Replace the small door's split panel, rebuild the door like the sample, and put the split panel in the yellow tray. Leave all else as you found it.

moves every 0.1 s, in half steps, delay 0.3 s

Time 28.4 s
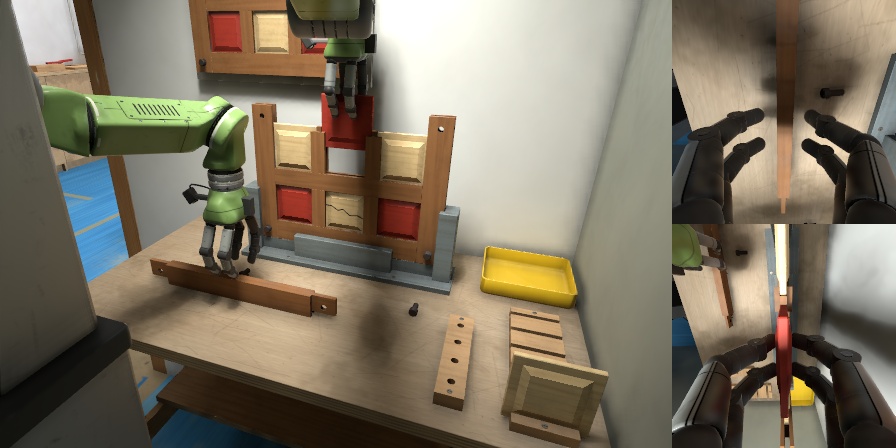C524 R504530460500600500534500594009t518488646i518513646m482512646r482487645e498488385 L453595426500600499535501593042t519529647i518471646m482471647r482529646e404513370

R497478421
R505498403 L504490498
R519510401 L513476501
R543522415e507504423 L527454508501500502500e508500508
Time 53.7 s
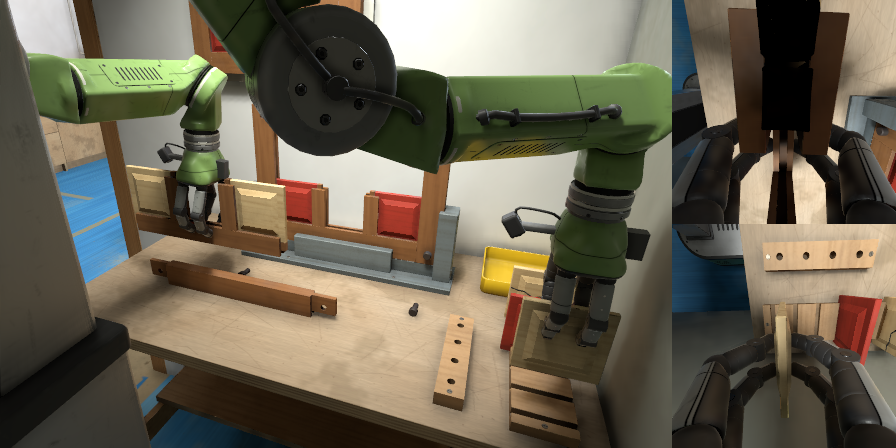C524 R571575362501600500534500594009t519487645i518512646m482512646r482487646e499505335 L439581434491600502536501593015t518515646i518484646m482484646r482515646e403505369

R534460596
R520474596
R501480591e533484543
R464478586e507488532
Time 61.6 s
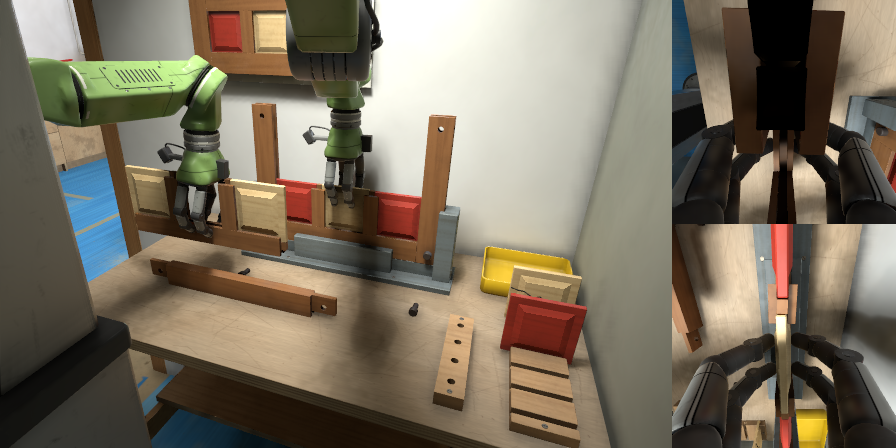C524 R505576460501600500533500594015t519484645i518515646m482515646r482484646e498499385 L439581434491600502536501593015t519514646i518483646m482484646r482515646e402507368

R495452463
R491476432
R492492408r500499500 L502494499
R509498403 L508486499
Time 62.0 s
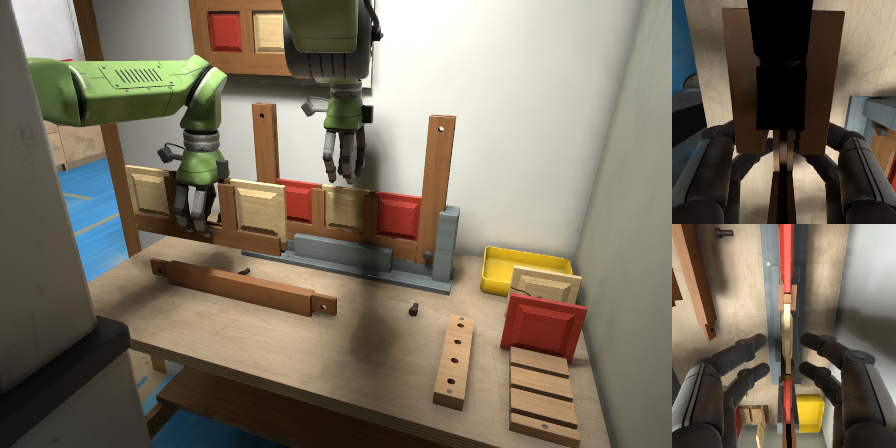C524 R504562458501600501533499594035t519475646i518525647m482525646r482475646e498498381 L439581434492600502536501593015t519514646i518483646m482484646r482515646e402507368

R534496414 L517476499
R568492428 L529464503
R595490443e519494462 L540452507e509496511
R609490450 L552436511
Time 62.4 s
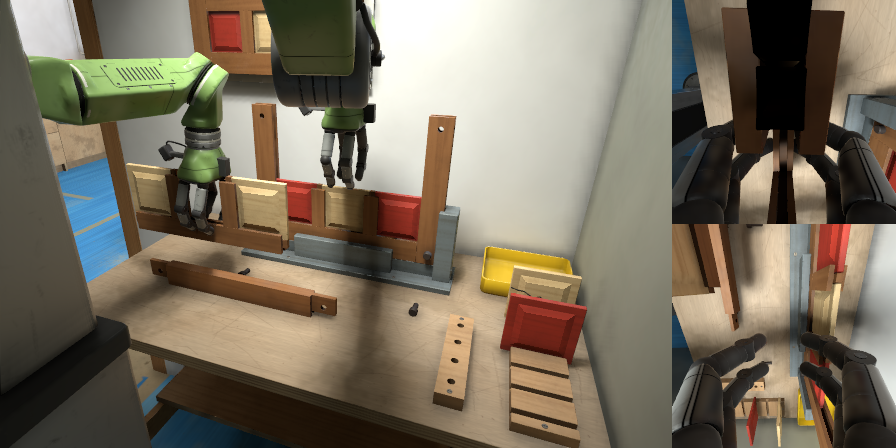C524 R505559440501600501533499594036t519474647i518526647m482526646r482474647e497504365 L440579434492600503536501593015t519514646i518483646m482484646r482515646e402506369

R614488452 L559426512
R614486450 L566420512
R613486449 L567418511
R610488447 L567414511
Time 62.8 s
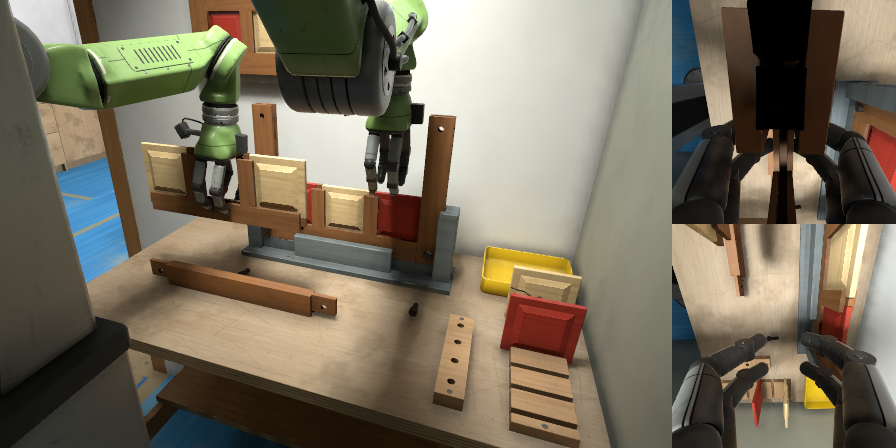C524 R525557428500600501533499594036t519474647i518526647m482526646r482474647e501504355 L449568436492600503536500593015t519514646i518483646m482484646r482515646e406505373

R608492448 L566414512
R600504443 L566416514
R589520433 L566418514
R576534423 L566416512
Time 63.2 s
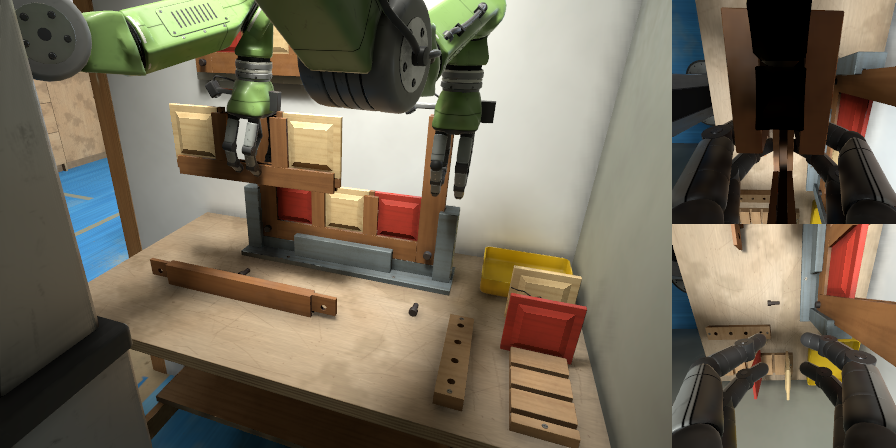C524 R549554418500600500533500594036t519474647i518526647m482526646r482474647e506502353 L464551439491600503536501593015t519514646i518483646m482484646r482515646e415499381

R564546415 L566416512
R556556412 L564420514
R551560414500502500500 L562430520t499471483i501540476m501540475r501463479
R540562429 L557448528e552446537
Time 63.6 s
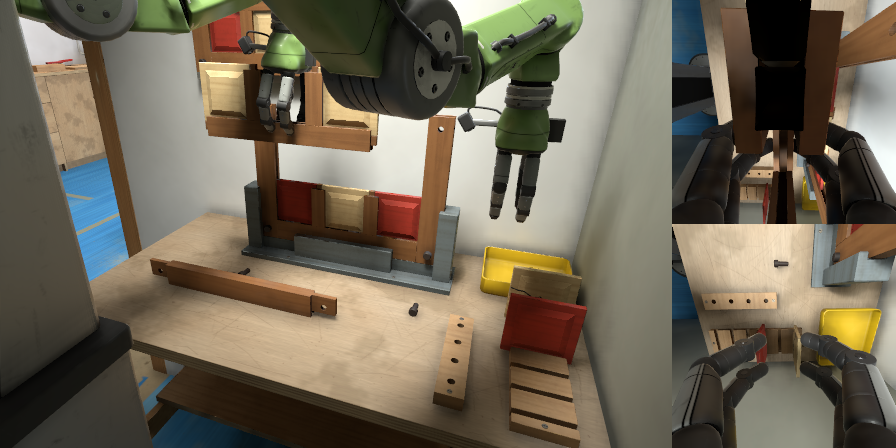C524 R570561401500600500533500594036t519474647i518526647m482526646r482474647e512504349 L481531442491600503536501593015t519514646i518483646m482484646r482515646e429486391

R525562451499500498500e507508491 L551468539e549460540
R513552473e505504496 L549484549e549474545
R502536490 L544494553501500497500e547474545
R497518497e500506500 L538500549e540478540
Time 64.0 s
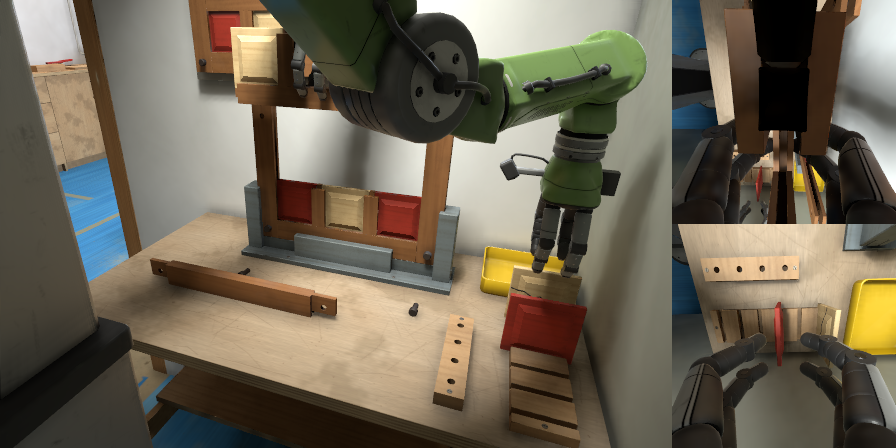C524 R578574386499600501534500594036t519474647i518526647m482526646r482474647e513507346 L493520447491600502536501593015t518514646i518483646m482484646r482515646e438477397

L530500540
L518506523
L506512508
L498508501
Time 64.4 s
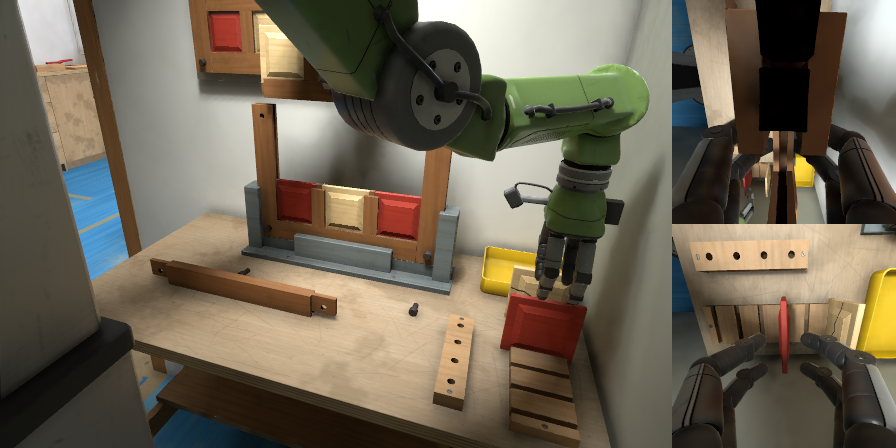C524 R580581384500600500534500594036t519474647i518526647m482526646r482474647e513508345 L503520458491600502536502593015t518514646i518484646m482484646r482515646e449470407

hold
hold
hold
hold
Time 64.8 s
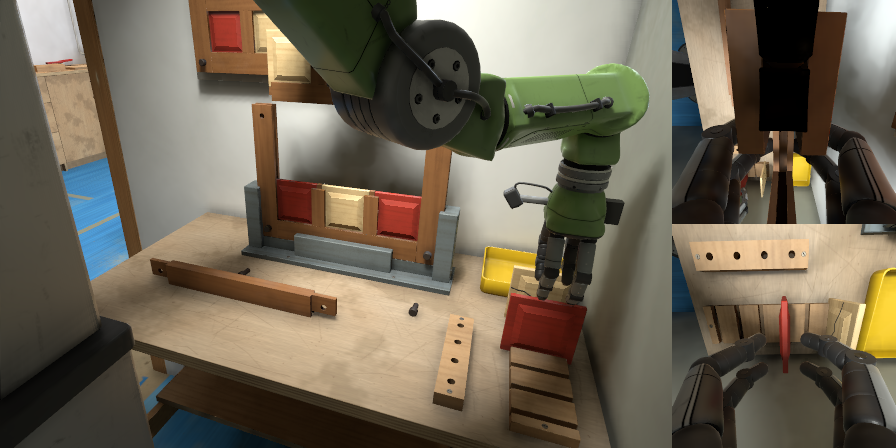C524 R580580384500600500534500594036t519474647i518526647m482526646r482474647e513508345 L505522461492600502536501593015t518514646i518483646m482484646r482515646e451470409

hold
L495496498
L494496496
R496498500
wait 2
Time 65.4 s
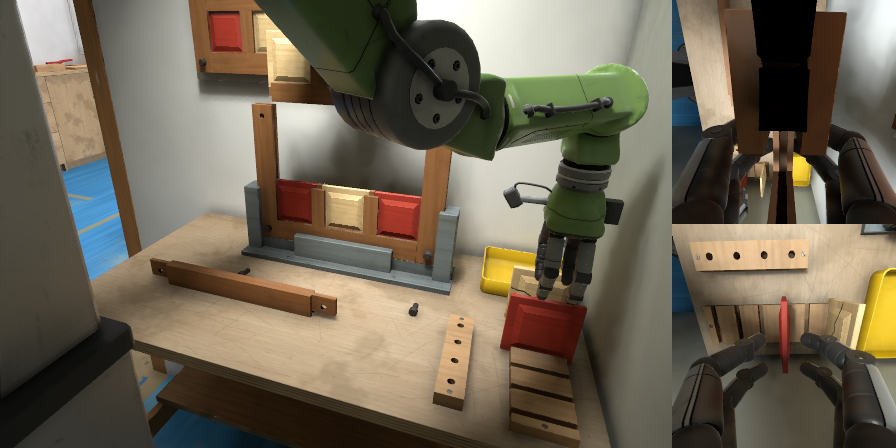C524 R580581384500600500534500594036t519474647i518526647m482526646r482474647e513508345 L505522461492600503536501593015t518514646i518483646m482484646r482515646e451471409

hold
L496498500
L496500500
L496504500
L496506500
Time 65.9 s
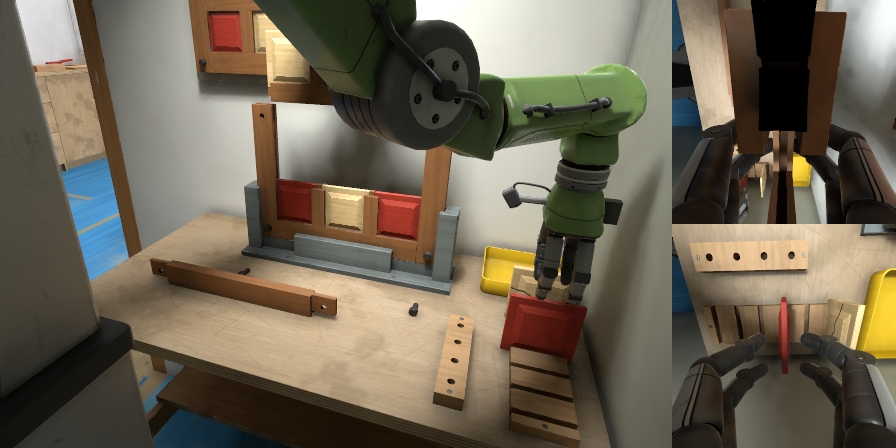C524 R579581385500600500534500594036t519474647i518526647m482526646r482474647e513508345 L504522461492600503536501593015t518514646i518483646m482484646r482515646e451471409

L497506499
L497504499
L497504497
L497506497
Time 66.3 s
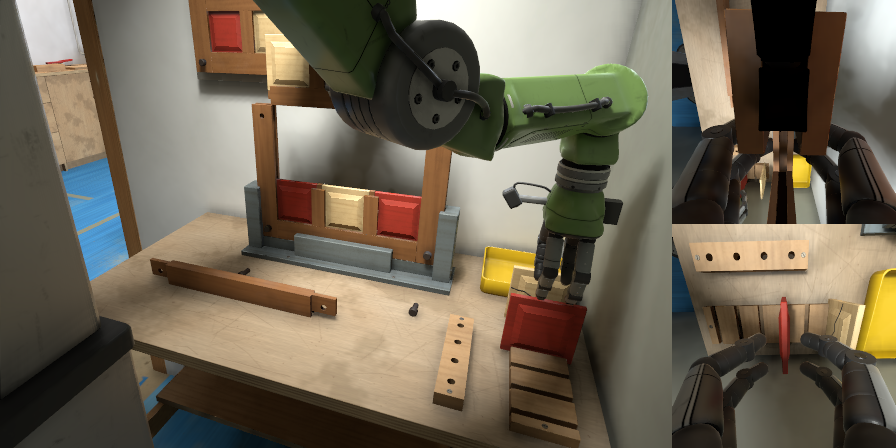C524 R579581385500600500534500594036t519474647i518526647m482526646r482474647e513508345 L504524461492600503536501593015t518514646i518483646m482484646r482515646e451472409

L497504497
hold
hold
R496512502t500503500i500497500m500498500r500503500 L497508499
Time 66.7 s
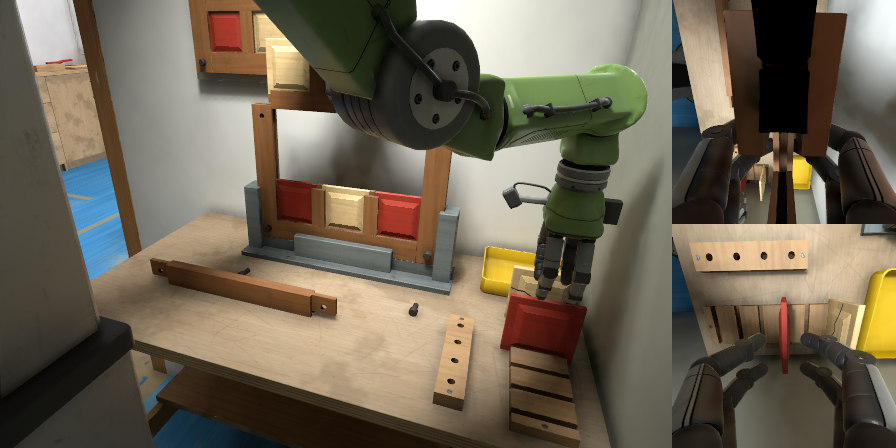C524 R579581385500600500534500594036t519474647i518526647m482526646r482474647e513508345 L504526461492600502536501593015t518514646i518483646m482484646r482515646e451473409

R494530502t500505500i500495500m500495500r500505500 L497522499500502500500
R496548502t500505500r500505500 L497538499
R496556500t500505500i500495500m500495500r500505500 L498550501
R497550499t500505500i500495500m500495500r500505500 L497558499
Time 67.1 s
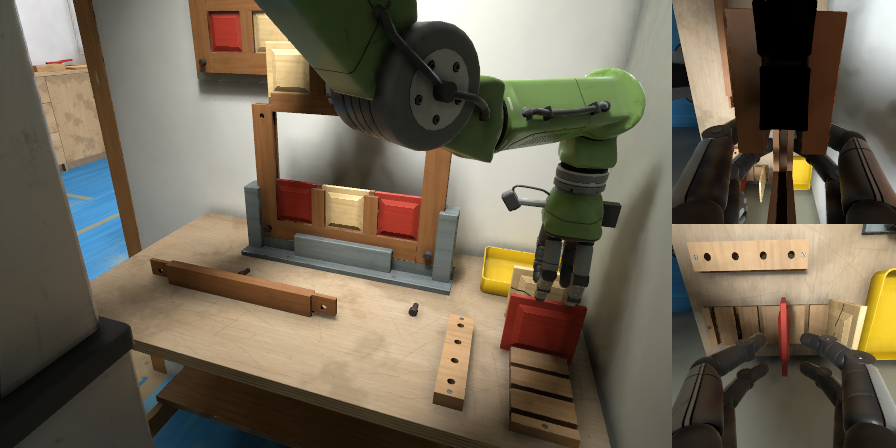C524 R579584385500600500534500594031t519477647i518523647m482524646r482476647e513508345 L504529461492600502536501593015t518514646i518483646m482484646r482515646e451474409

R497536497t500505500i500495500m500495500r500505500 L497560499
R497516497t500505500i500495500m500495500r500505500 L497560497
R497502499t500505500i500495500m500495500r500505500 L495560498
Rt500505500i500495500m500495500r500505500 L495560498
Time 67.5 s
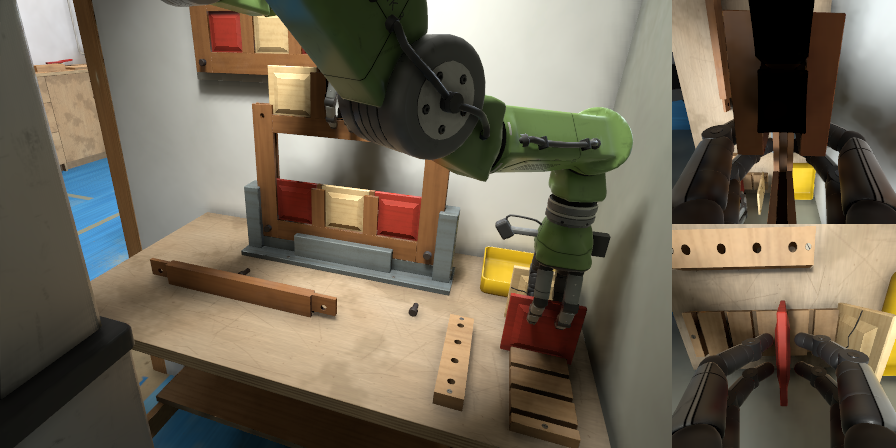C524 R579595385500600500534500594019t519483646i518518647m482518646r482482647e515510346 L505541461491600502536501593015t518514646i518483646m482484646r482515646e451480409

Rt500499500i500499500m500499500r500505500 L497558499
Rt500506497i500490496m500491496r500509496 L497554499
Rt500517492i500475488m500476488r500523488 L497544499
Rt500526486i500465479m500465479r500534479 L497530497
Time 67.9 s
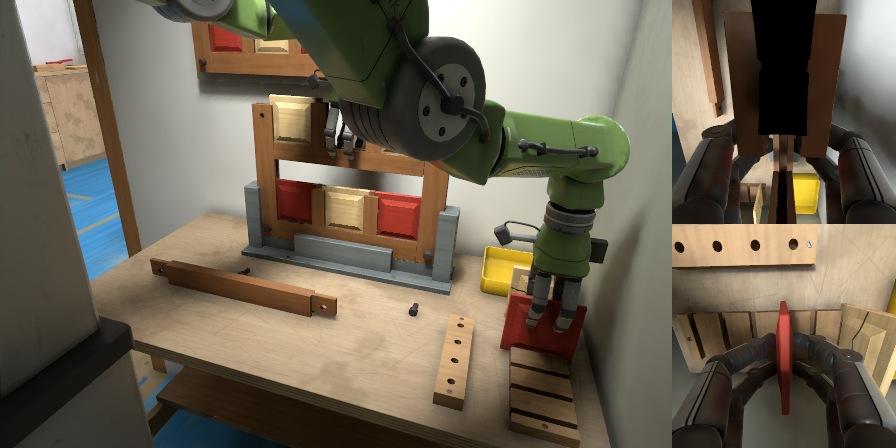C524 R579595385500600500534500594013t519486647i518515647m482515647r482485647e515510346 L504554461491600502536501593015t518514646i518483646m482484646r482515646e451483409

Rt500526485i500464477m500464478r500535478 L497516497
Rt500525486 L497512497
Ri500464477 L496510500
Rt500525486i500463477m500464478r500535478 L497506499
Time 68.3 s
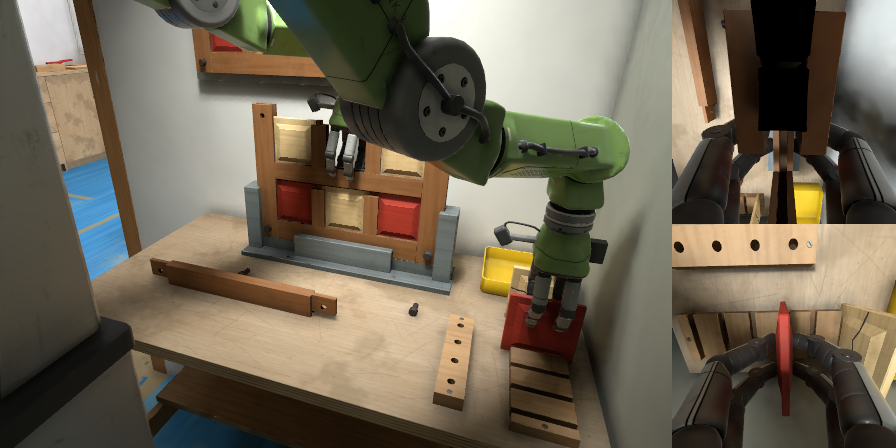C524 R579595385500600500534500594010t519488646i518513646m482513646r482488646e515510346 L504563461491600502536501593015t518514646i518483646m482484646r482515646e452485410

L497500499
hold
hold
Lt500476487i501533482m500534481r501469484
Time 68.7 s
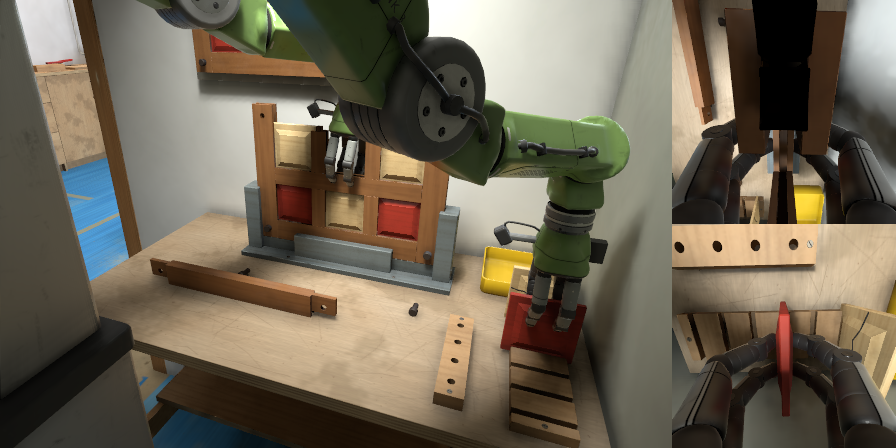C524 R579595385500600500534500594009t519488646i518513646m482513646r482488646e515510346 L504565461492600503536501593015t518514646i518483646m482484646r482515646e452485410

R497494499 Lt500490496i500514495m500514495r500487496
R497480499 Lt500501500i500500501m500500501r500500501
R497460499 L497494499t500501500i500499500m500499500r500501500
R497434499 L495480498t500501499i500499499m500499499r500501499
R497412499 L495460498t500502500i500499499m500499499r500501499
R497394499 L497434499t500505500i500496500m500496500r500505500
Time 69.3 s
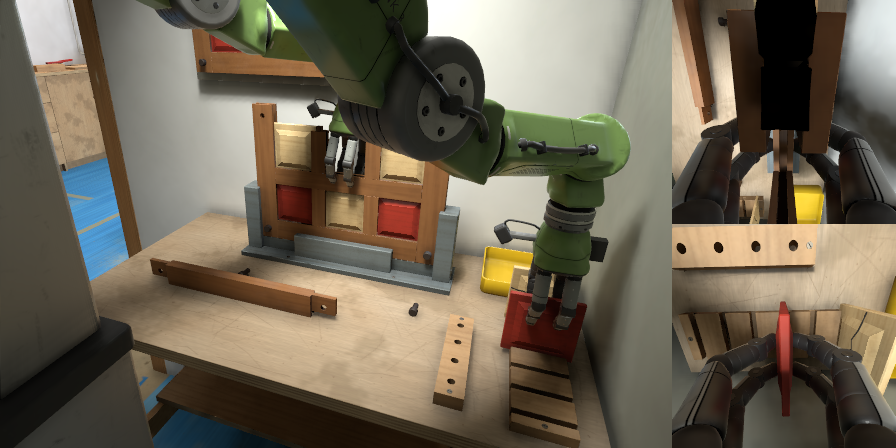C524 R579594385500600500534500594009t519488646i518513646m482513646r482488646e515510346 L504565461492600503536501593018t518516646i518482646m482483647r482516647e452485410

R494390502 L497416497t500511501i500490501m500490500r500511500
R485402521 L497406497
R472418542 L497404497
R458430565 L495414493t500503500r500503500
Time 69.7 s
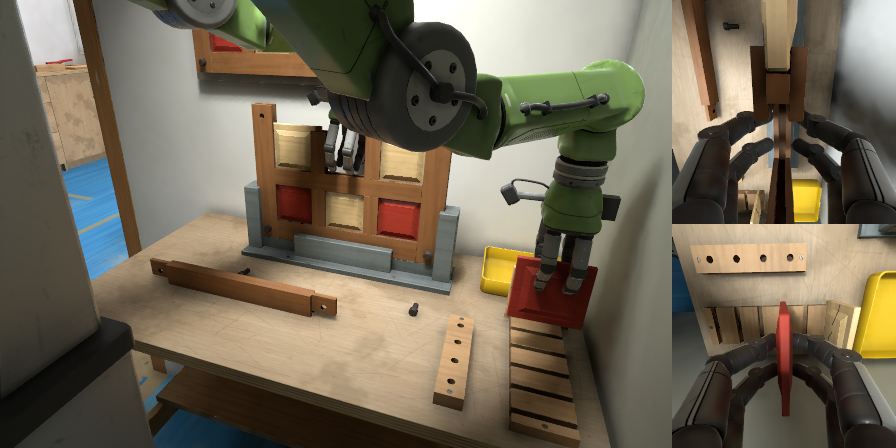C524 R579576385501600500534499594009t519488646i518513646m482513646r482488646e512507345 L504557461492600503536500593023t518519646i518480646m482481646r482519646e451485409

R448436582 L489428485
R441438587 L473456461
R435438583 L457482438
R426440572 L444502422
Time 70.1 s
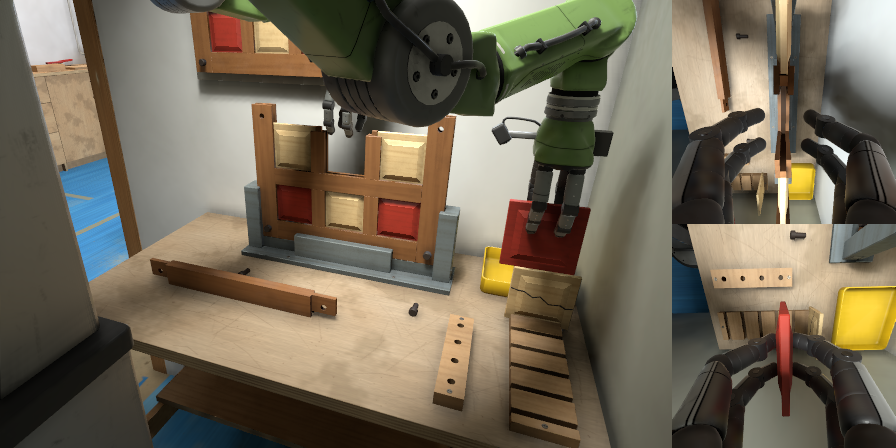C524 R574558394501600500534499594009t519488646i518513646m482513646r482488646e512503347 L504537461492600503536500593041t518528646i518471647m482472646r482528646e450480409

R417442561 L436514418
R408444549e481474517 L426540431498500501500
R400446546 L419566445497498499500
R399448544 L415584457497498497500
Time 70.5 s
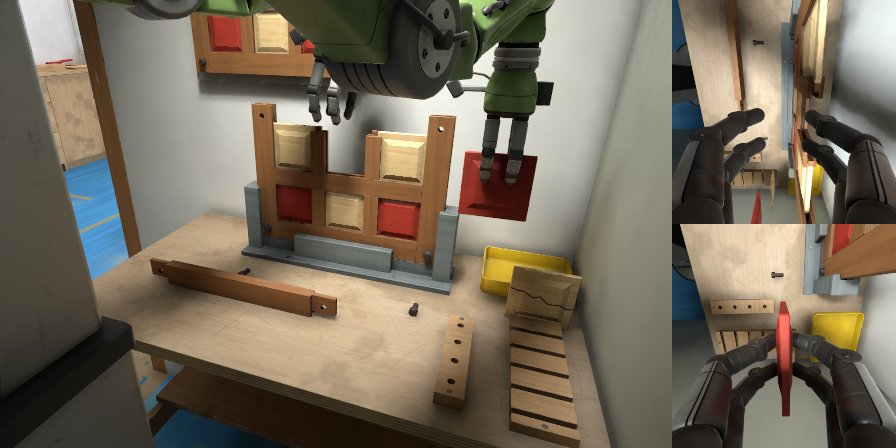C524 R558544413501600500534500594009t519488646i518513646m482513646r482488646e510498354 L495532447493600503536500593042t518529646i518471647m482471646r482529646e438486396

R397452543 L414594464496500495500
R398450541 L413596467498500494500
R398448541501498502500 L413596467498498496500
R398448541 L416596466498498496500
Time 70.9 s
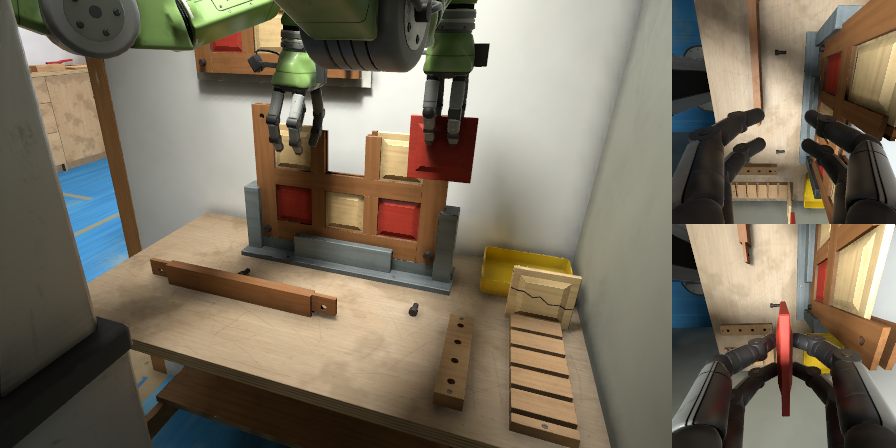C524 R539534422501600500534500594009t519488646i518513646m482513646r482488646e506494356 L480545437494600502536500593042t518529646i518471647m482471646r482529646e425495387

R403450543 L424596469498498496500
R422462548 L442592476498500496500
R446476557 L463588485
R470488569 L482588492
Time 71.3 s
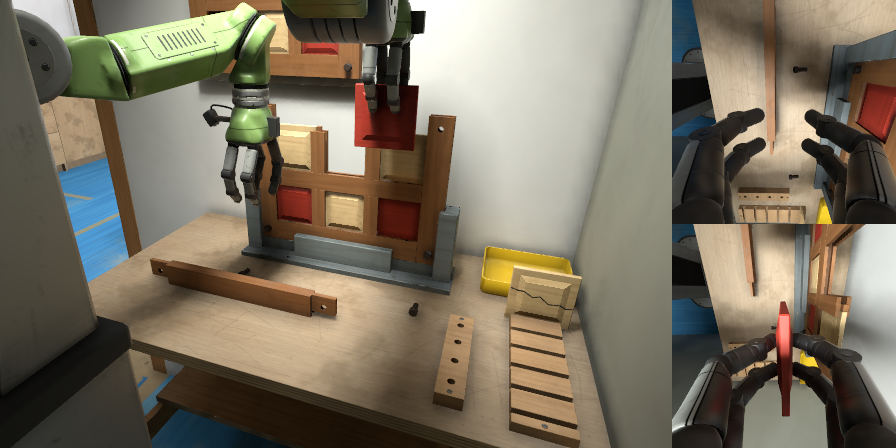C524 R517523432501600500533500594009t519488646i518513646m482513646r482488646e501487361 L462566430498600500535500594042t518529646i518471647m482471646r482529646e409506375

R488498574 L492584497502500499500
R498504574 L497564499
R502508566 L499542498
R504510546 L498520496
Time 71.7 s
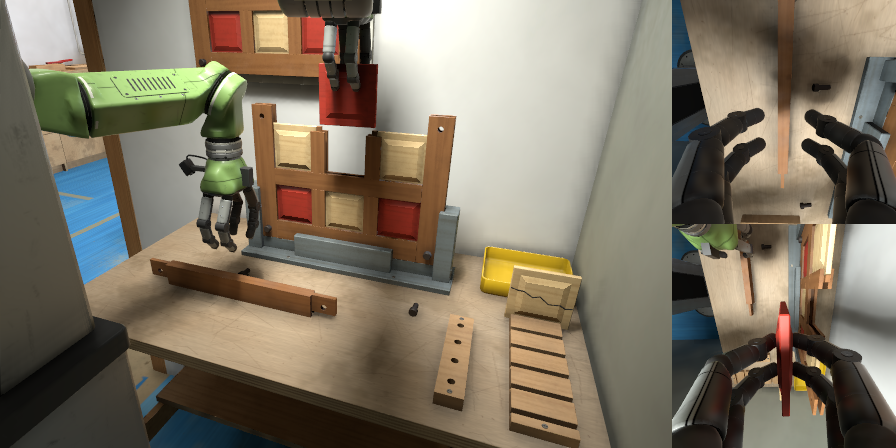C524 R504517444501600500533500594009t519488646i518513646m482513646r482488646e498482373 L453586426499600499535501594042t518529646i518471647m482471646r482529646e403511369

R507510527
R507506512
Re502464488
R503500497502500499500
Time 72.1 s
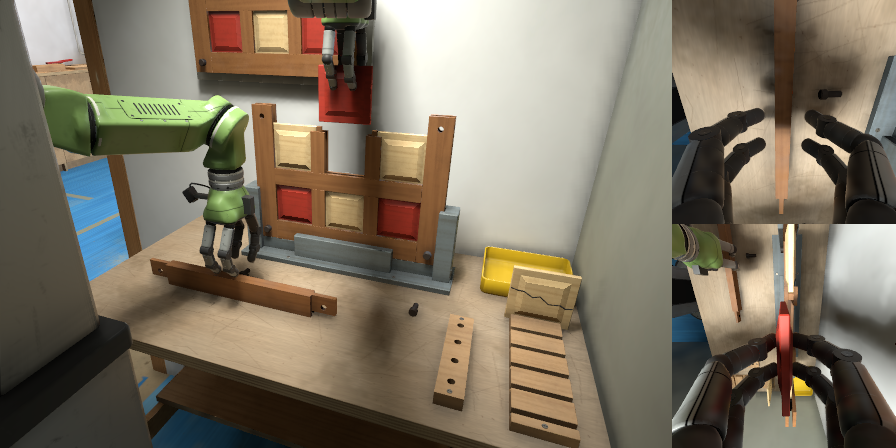C524 R504519459500600499533501594009t519488646i518513646m482513646r482488646e498482386 L452596427500600500535500594042t518529646i518471647m482471646r482529646e404513370

R501498497
hold
hold
R501498497 L502500499
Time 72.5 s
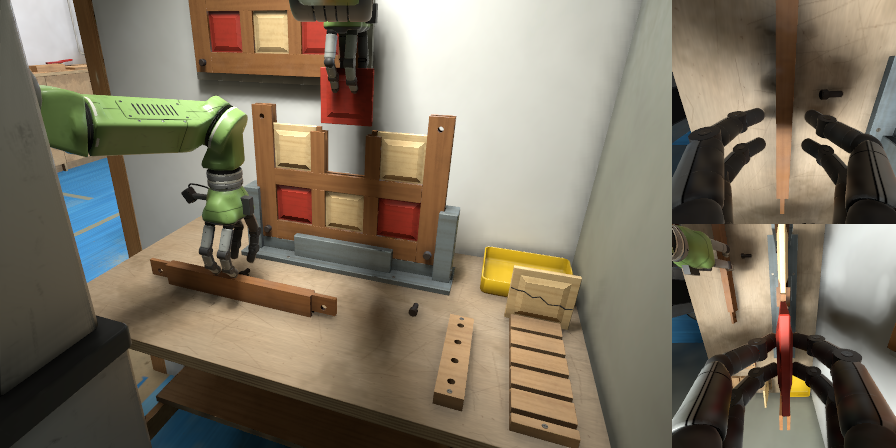C524 R505520461501600500533500594009t519488646i518513646m482513646r482488646e499483388 L452596426500600500535500594042t518529646i518471647m482471646r482529646e404513370

hold
hold
R500498496 L501498497
hold
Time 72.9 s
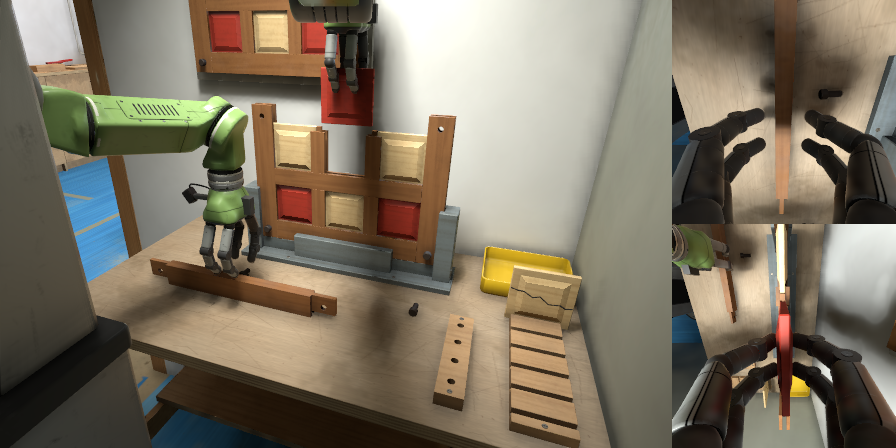C524 R505520461501600500533499594009t519488646i518513646m482513646r482488646e499483388 L453596427500600500535500594042t518529646i518471647m482471646r482529646e404513370

hold
R499500498
R498504496502500499500
R498508494
R500510496e500506496
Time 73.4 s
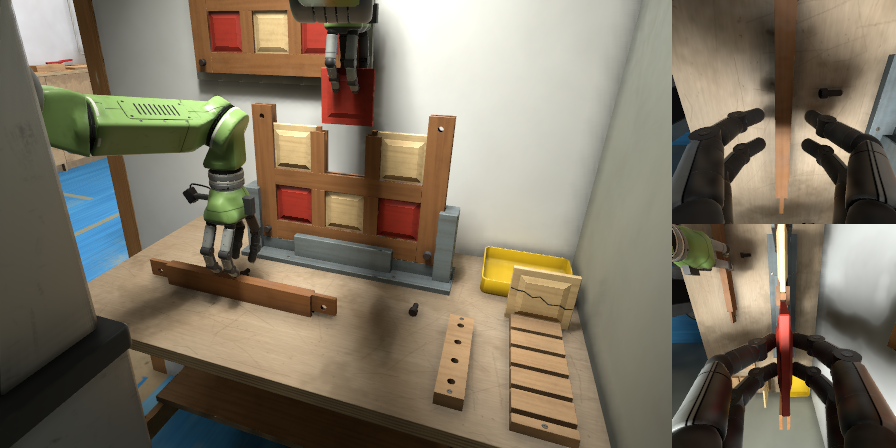C524 R505520460501600500533499594009t519488646i518513646m482513646r482488646e499484388 L453596426500600500535500594042t518529646i518471647m482471646r482529646e404513370

R501508497e501502497
R499508498e502504499
R499508498e501506497
R499506498502500499500e501504497
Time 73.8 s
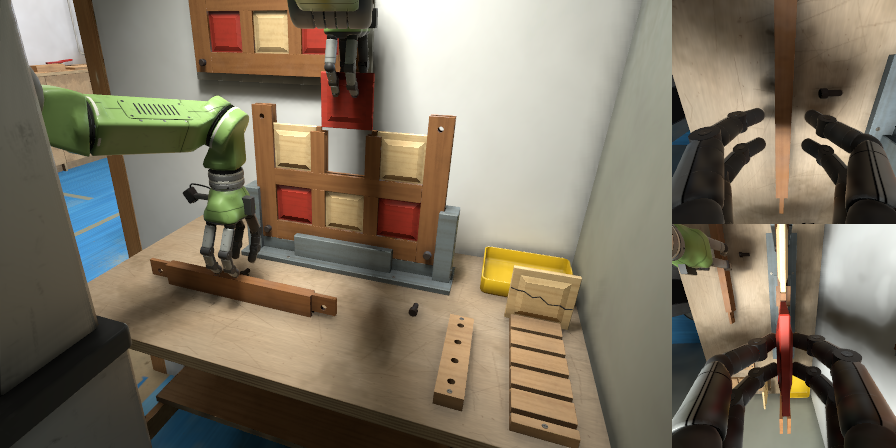C524 R505522460501600501533498594009t519488646i518513646m482513646r482488646e498485387 L453596426500600500535500594042t518529646i518471647m482471646r482529646e404513370

R499508498
R498508496
R500508496
R501508497
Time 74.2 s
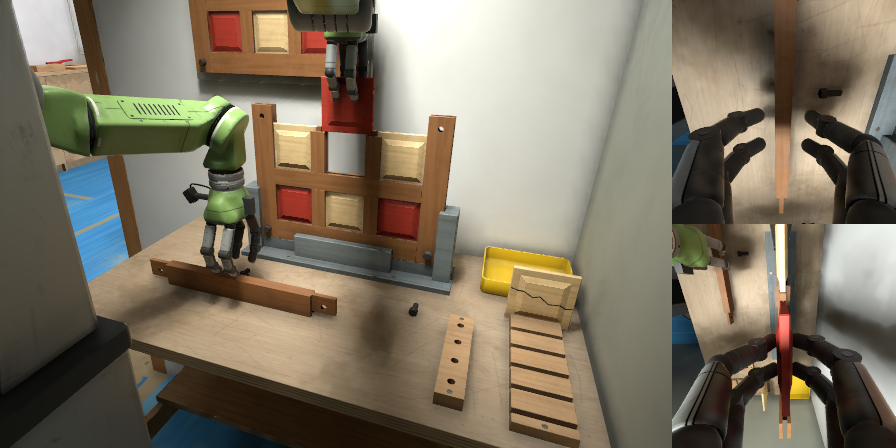C524 R505525460501600502533498594009t519488646i518513646m482513646r482488646e498486386 L453596427500600500535500594042t518529646i518471647m482471646r482529646e404513370

R499506498
hold
hold
hold
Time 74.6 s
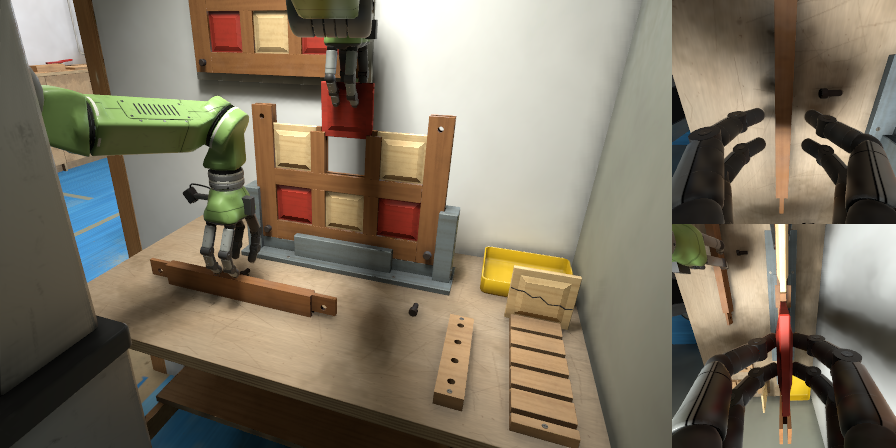C524 R505527460501600502533498594009t519488646i518513646m482513646r482488646e498487386 L453596426500600500535500594042t518529646i518471647m482471646r482529646e404513370

R501514497 L499510498t500495500i500505500m500504500r500495500
R501532497 L499524498
R499548498 L499540498i500506500m500504500
R499556498 L500546500t500496500i500506500m500504500r500496500
R498558496 L500540500t500496500i500506500m500504500r500496500
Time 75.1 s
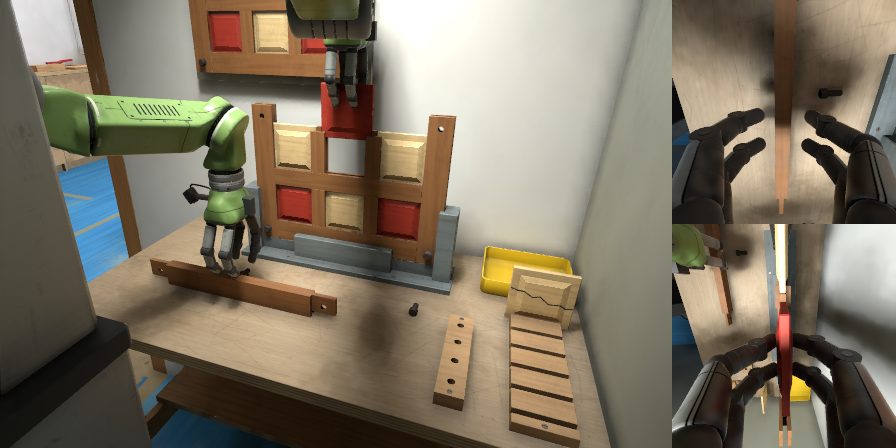C524 R505528460501600502533498594009t519488646i518513646m482513646r482488646e498488385 L453597426500600500535500594040t518528646i518472647m482472646r482528646e404513370

R498552496 L499526498t500496500i500506499m500504500r500496500
R498538496 L498512496t500496500i500506499m500504500r500496500
R501526497 Lt500496500i500500499m500504500r500496500
R501518497 Lt500496500i500499500m500504500r500496500
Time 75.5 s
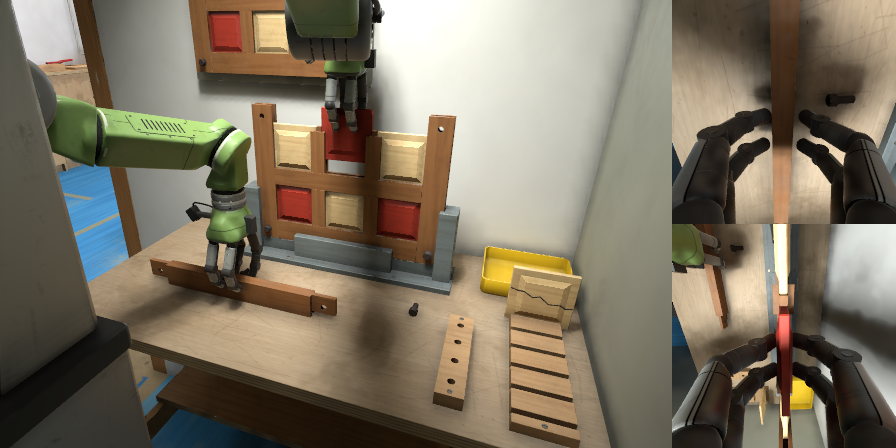C524 R505540460501600501533498594009t519488646i518513646m482513646r482488646e498494384 L453606427500600500535500594027t518522646i518479647m482477646r482522646e406514373

R499516498 Lt500501500m500504500r500495500
R499508498 L502500499m500499500r500495500
Lt500489496i500515495m500515495r500485494
Ri500462476 L499500498t500477490i500530485m500530485r500471484
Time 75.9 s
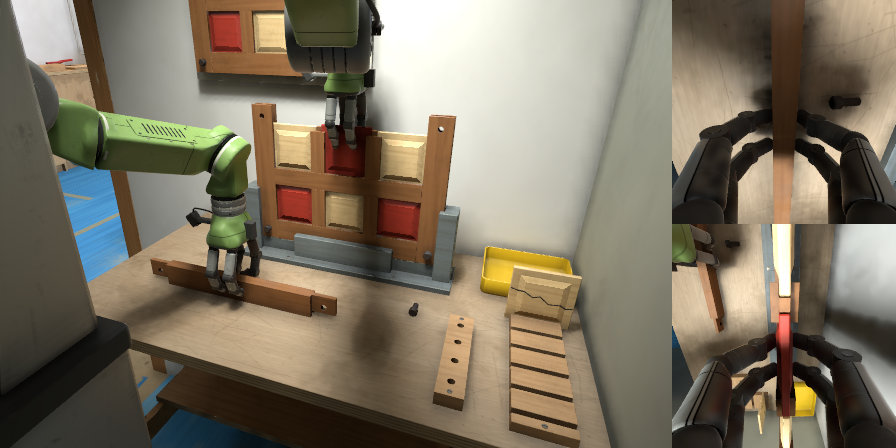C524 R505547460501600502533498594009t519488646i518513646m482513646r482488646e498497383 L453608426500600500535500594021t518518647i518481646m482481646r482518647e406515373

Lt500471484i500540475m500541475r500461474
Rt500519490i500470483m500471484r500527485 Lt500473485i500539476
Rt500507497i500489496m500490496r500510496 Lr500462476
R499498498t500499500i500501500m500501500r500499500
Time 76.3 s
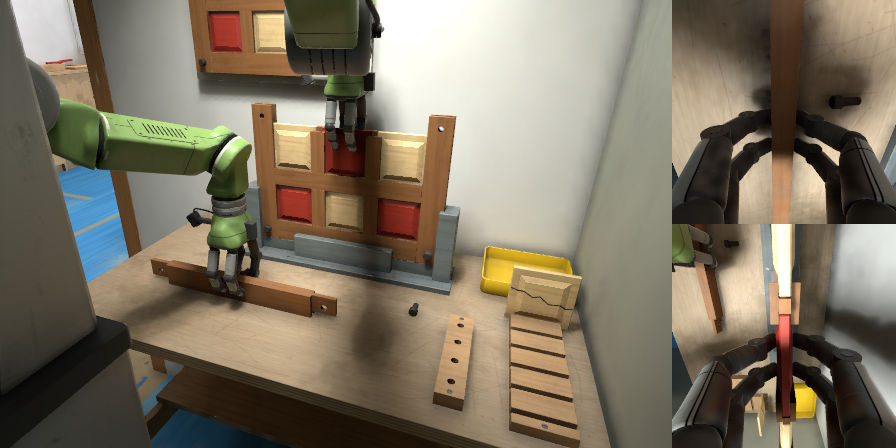C524 R505548460501600502533498594009t519488646i518513646m482513646r482488646e498497383 L453608426500600500535500594016t518515646i518483646m482483646r482515646e406515373

Rt500499500i500501500m500501500 Lm500539476
R499496498t500499500i500501500m500501500r500499500
R499482498t500498500i500501500m500501500r500499500
R499462498t500495500i500504500m500504500r500496500
R499436498t500495500i500504500m500505500r500494500
R500422494m500504500r500496500
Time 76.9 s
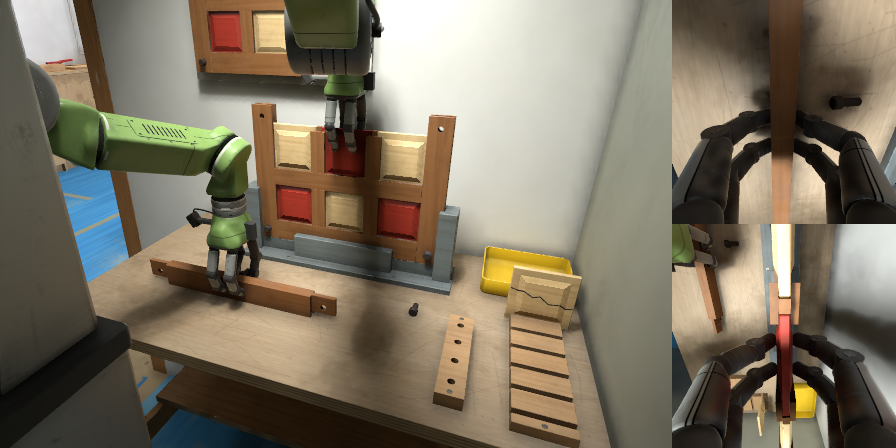C524 R505548460501600502533498594014t519486646i518516647m482516646r482485646e498497383 L453608426500600500535500594015t518514645i518483645m482483646r482515645e406515373

R499432481
R495452463
R492476434e496494448 Le501502502
R491494411498498501500
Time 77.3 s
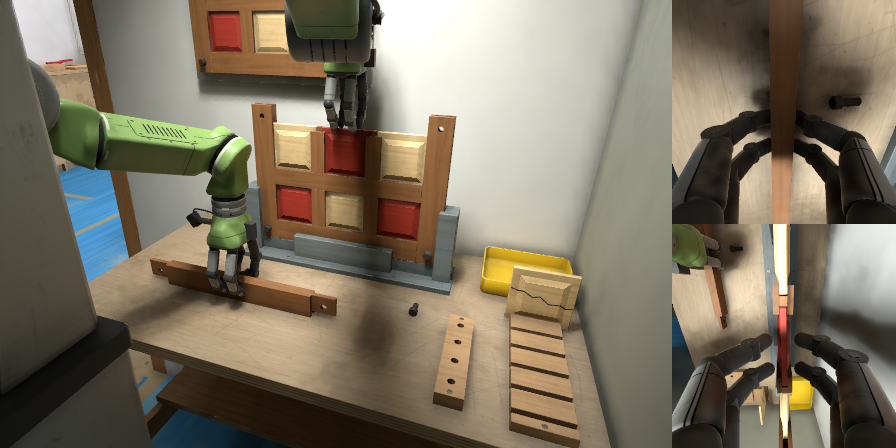C524 R505536460501600502533497594023t519480646i518520647m482520646r482480646e498493384 L453608426500600500535500594015t518514645i518483645m482483646r482515645e406515373

R496510406498492501500r500499500
R503522419498482501500
R517538437497468499500e502506436 Le501502502
R528552454497458499500
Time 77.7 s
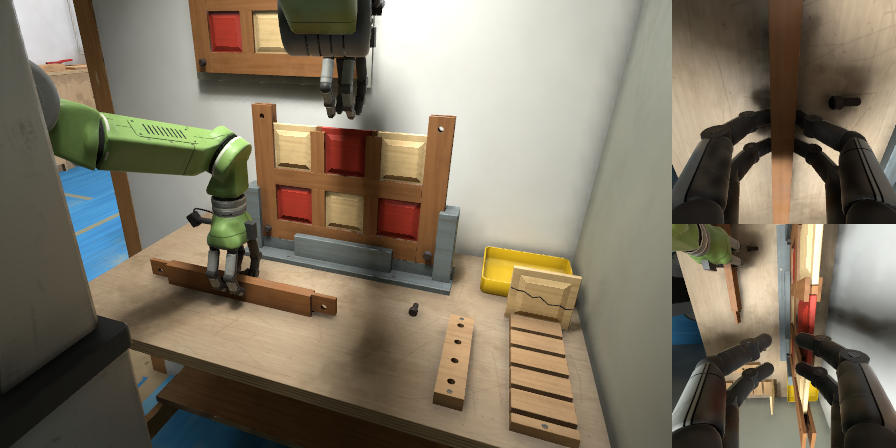C524 R503530448501600502533497594024t519480646i518520647m482521646r482480646e497493373 L453608427500600500535500594015t518514645i518483645m482483646r482515645e406515373

R532558463498452501500
R533558465498450501500
R535558464499450498500
R535556464499452498500 L499494498
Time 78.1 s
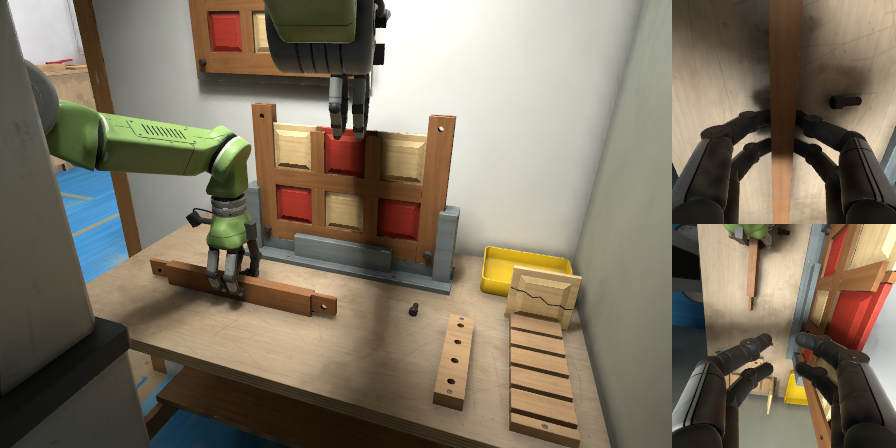C524 R506537433501600502511498599024t519480646i518520647m482521646r482479646e497496359 L453608426500600500535500594015t518514645i518483645m482483646r482515645e406515373

R534558462500452500500 L499480498
R533558465500450500500 L499460498
R534556466499450498500 L500436500
R535556464499450498500 L503416501
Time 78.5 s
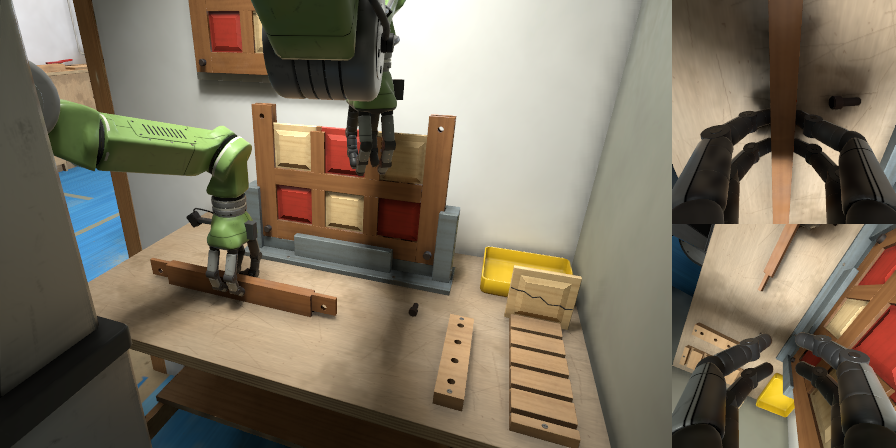C524 R514550426500600501474499597024t519480646i518520647m482521646r482479646e498500351 L453608427500600500535500594015t518514645i518483645m482483646r482515645e406515373

R535556464500450500500 L507404506
R533558465500450500500 L512398512
R533558465499452498500 L519388525r500463478
R534558466499452498500 L527380534
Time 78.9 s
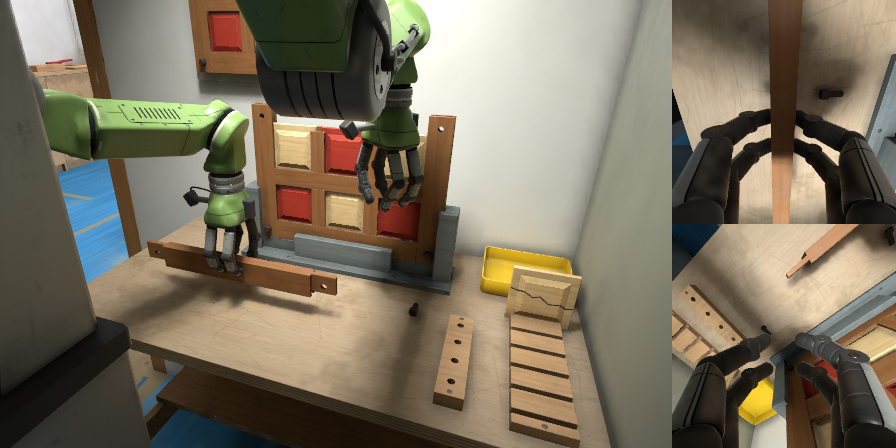C524 R523564418499600501436499577024t519480646i518520647m482521646r482479646e498504344 L453593427500600500535500594015t518514645i518483645m482483646r482515645e404513370

R529560471499456498500 L531376539
R524564475502464499500 L532376541
R516568482502476499500 L531376539
R510570487501486497500 L531376539
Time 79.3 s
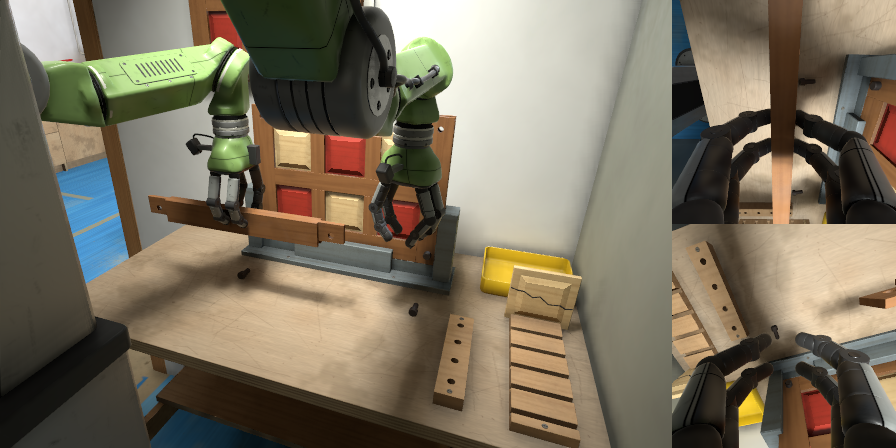C524 R529576412499600500415499553024t519480646i518520647m482521646r482479646e498506342 L457571432500600501535499594015t518514645i518483645m482483646r482515646e406509373

R503574492499494498500 L540384538
R498574496 L550396536
R499560498502500499500 L564416530
R499540498 L578434526
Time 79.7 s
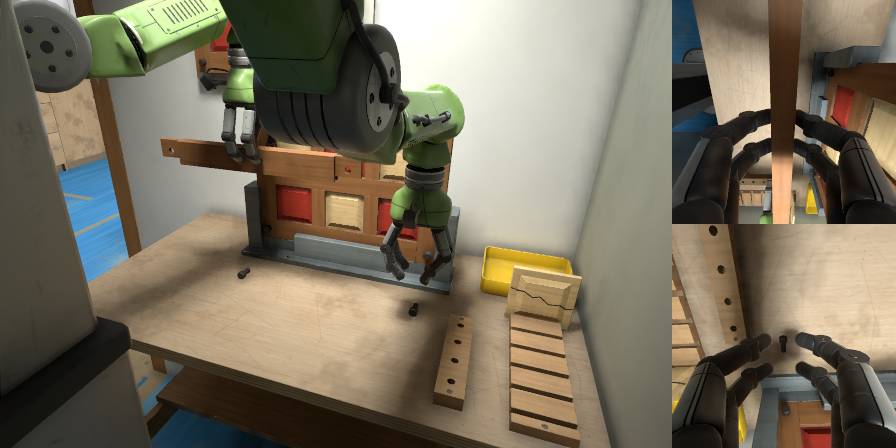C524 R533591408499600500406500535024t519480646i518520647m482521646r482479646e499509342 L464545440500600500535500594015t518514645i518483645m482483646r482515646e415501383

R499520498 L587444522
L591450521
L588462524
Re500502500 L578474530e560454540
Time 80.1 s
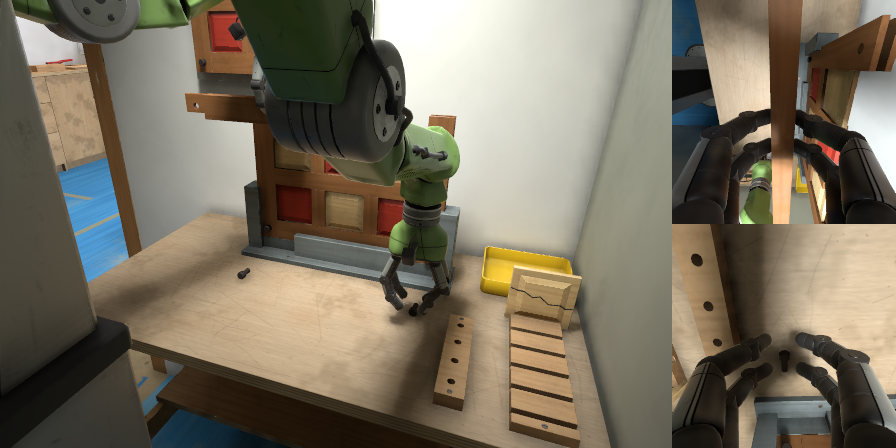C524 R534605408500600500406500534024t519480646i518520647m482521646r482479646e500511345 L480526448499600500535500594015t518514645i518483645m482483646r482515646e431486397

L564492538
L550506542
L531514533
L515516520
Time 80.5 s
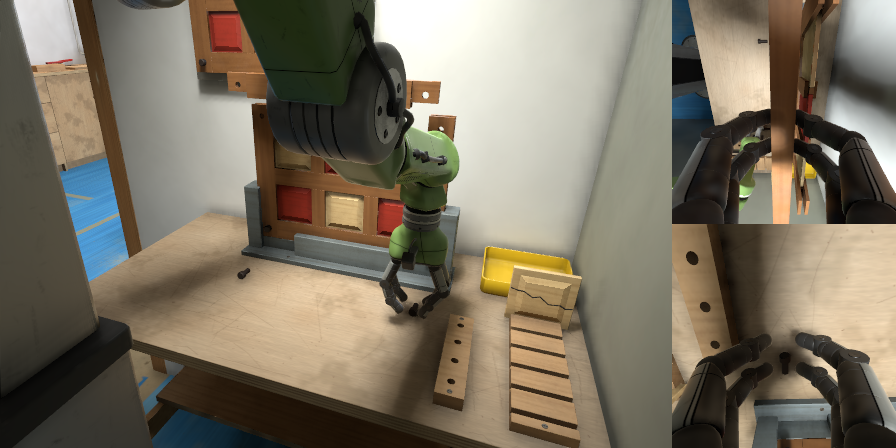C524 R534605407500600500406500534024t519480646i518520647m482521646r482479646e500512345 L497519453499600500535501594015t518514645i518483645m482483646r482515646e442478404

hold
L497502499
L497498497
hold
